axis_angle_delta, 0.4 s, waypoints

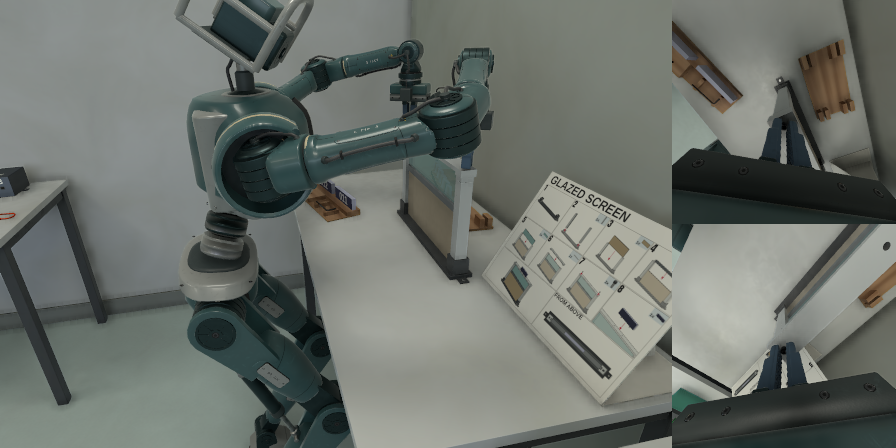R 496 -74 297, 0 1 -100, 57 82 0, 9. L 495 316 297, 0 0 -100, 79 -61 0, 9. Base. Camera 49 -962 608, 14 89 -43, 98 -18 -5

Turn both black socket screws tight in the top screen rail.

right position: 0.0 0.0 0.0; rotation: 0.00 0.00 -1.00 50.2; gripper: 0.0
left position: -0.1 0.0 0.0; rotation: 0.01 0.00 -1.00 50.2; gripper: 0.0
base: 0.0 0.0 0.0
